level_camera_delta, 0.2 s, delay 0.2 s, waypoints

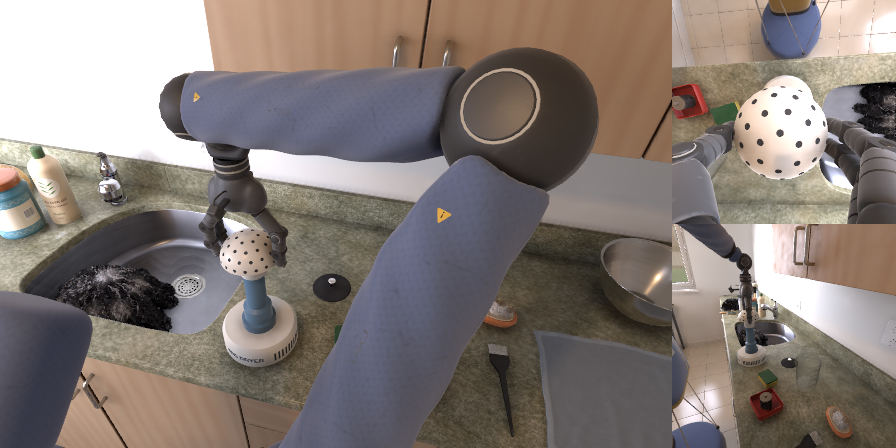R -161 560 624, 4 100 -2, -94 5 35, 110, tips 0 -70 177, 15 62 178, -15 62 178. Camera 1748, 1 62 79, 100 -2 0

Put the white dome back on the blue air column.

R500505500501500504486t500519501i500484500m500486500
